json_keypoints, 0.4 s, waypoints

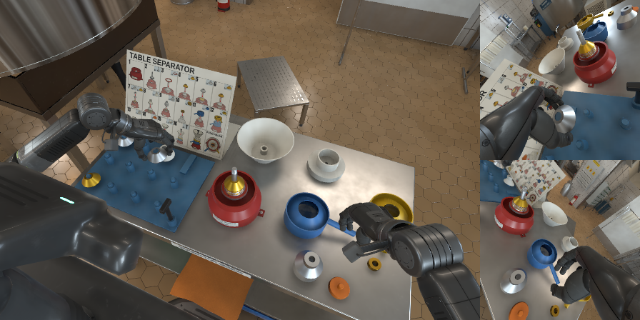R 398 -328 195, 1 0 -100, 86 50 1, 26, tips 15 26 124, 24 67 125, 7 67 125, -10 41 66, -21 40 59. L 458 247 145, 0 0 -100, -71 70 0, 56, tips 15 -10 125, 24 -81 126, 6 -81 126, -10 -41 63, -22 -39 57. Base. Camera 62 -188 810, 56 23 -79, 39 -92 1
{"right": {"points": [396.7, -328.0, 314.6, 377.8, -339.8, 194.5, 417.3, -316.6, 194.7], "thumb": [14.8, 26.5, 124.3], "index": [23.8, 67.5, 125.1], "middle": [6.6, 67.1, 124.9], "ring": [-9.6, 40.5, 65.6], "little": [-21.5, 39.6, 59.2]}, "left": {"points": [457.8, 247.1, 264.9, 430.7, 273.5, 144.8, 484.7, 220.0, 144.9], "thumb": [14.9, -10.1, 124.7], "index": [23.6, -81.4, 125.6], "middle": [6.0, -80.8, 125.7], "ring": [-9.7, -40.5, 62.7], "little": [-21.5, -39.2, 56.8]}, "base": [0.0, 0.0, 0.000]}

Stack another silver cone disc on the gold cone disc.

{"right": {"points": [396.9, -328.6, 314.3, 377.8, -340.3, 194.2, 417.7, -317.0, 194.4], "thumb": [14.5, 26.7, 123.8], "index": [24.6, 68.5, 125.2], "middle": [6.6, 67.2, 124.7], "ring": [-9.6, 40.5, 64.8], "little": [-21.2, 39.5, 58.6]}, "left": {"points": [464.9, 108.5, 316.8, 443.3, 129.3, 196.7, 486.6, 86.3, 196.9], "thumb": [14.9, -13.0, 124.7], "index": [23.1, -80.2, 125.6], "middle": [6.1, -79.9, 125.5], "ring": [-9.8, -40.2, 62.6], "little": [-21.0, -39.1, 57.3]}, "base": [-0.1, 0.0, 0.000]}
